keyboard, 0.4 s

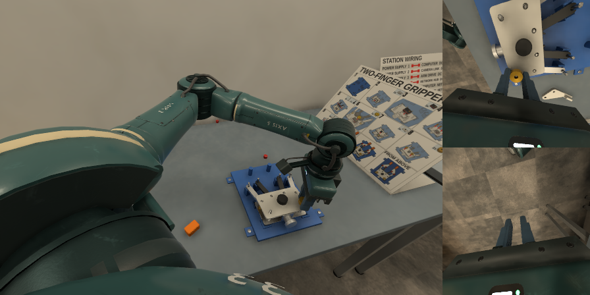R 459 313 -131, 0 100 -1, -26 1 97, 18. L 220 417 275, 1 100 0, 21 0 98, 25. Base. Head 46 40. Camera 483, 0 64 76, 100 0 0

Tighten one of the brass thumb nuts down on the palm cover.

L> e1 x6
